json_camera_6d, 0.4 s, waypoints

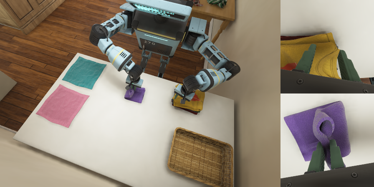R -50 -40 1014, -11 44 89, -94 -33 5, 12. L 268 40 924, -6 46 89, -81 -54 23, 45. Base. Camera 969, 5 -46 -88
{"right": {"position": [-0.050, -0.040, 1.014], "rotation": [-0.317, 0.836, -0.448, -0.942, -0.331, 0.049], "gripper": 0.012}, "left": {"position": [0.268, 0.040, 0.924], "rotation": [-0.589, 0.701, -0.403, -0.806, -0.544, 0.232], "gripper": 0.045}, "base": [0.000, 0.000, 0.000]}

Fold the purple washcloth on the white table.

{"right": {"position": [-0.027, -0.032, 1.020], "rotation": [-0.317, 0.836, -0.447, -0.919, -0.387, -0.073], "gripper": 0.006}, "left": {"position": [0.268, 0.041, 0.924], "rotation": [-0.589, 0.700, -0.403, -0.806, -0.545, 0.232], "gripper": 0.045}, "base": [0.000, 0.000, 0.000]}
